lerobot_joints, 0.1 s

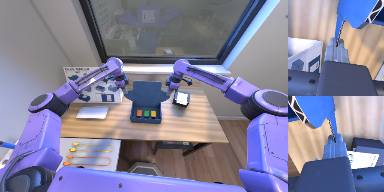R joints 99 30 76 77 -44 -95 -19, 582 -122 184, -3 14 -99, 100 2 -3, 2. L joints 81 39 103 83 -54 -112 -7, 572 175 184, -2 -14 -99, -100 -5 3, 2. Torso joints 772. Base. Head 5 50. Camera 127 7 684, 64 6 -77, 9 -100 0
{"right_j1.pos": 99.5, "right_j2.pos": 30.0, "right_j3.pos": 76.4, "right_j4.pos": 76.7, "right_j5.pos": -44.4, "right_j6.pos": -94.8, "right_j7.pos": -18.6, "right_grip.pos": 2, "left_j1.pos": 81.2, "left_j2.pos": 39.2, "left_j3.pos": 103.0, "left_j4.pos": 82.8, "left_j5.pos": -54.2, "left_j6.pos": -112.3, "left_j7.pos": -7.4, "left_grip.pos": 2, "t1.pos": 771.8, "forward.pos": 0.0, "left.pos": 0.0, "turn_left.pos": 0.0, "pan.pos": 5.0, "tilt.pos": 49.9}

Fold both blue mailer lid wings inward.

{"right_j1.pos": 101.5, "right_j2.pos": 31.7, "right_j3.pos": 74.0, "right_j4.pos": 81.6, "right_j5.pos": -46.2, "right_j6.pos": -91.2, "right_j7.pos": -6.0, "right_grip.pos": 0, "left_j1.pos": 81.1, "left_j2.pos": 41.3, "left_j3.pos": 102.3, "left_j4.pos": 87.3, "left_j5.pos": -56.0, "left_j6.pos": -110.3, "left_j7.pos": 5.4, "left_grip.pos": 0, "t1.pos": 772.9, "forward.pos": -0.1, "left.pos": 0.0, "turn_left.pos": 0.0, "pan.pos": 5.0, "tilt.pos": 50.0}
